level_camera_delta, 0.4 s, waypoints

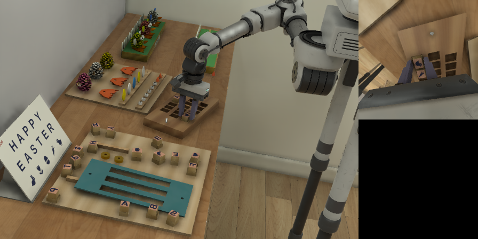R 129 811 1529, 0 100 0, -89 0 46, 30. Base. Camera 1661, 6 48 88, 99 -13 0

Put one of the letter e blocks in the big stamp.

R496462475500514500500 B500500500
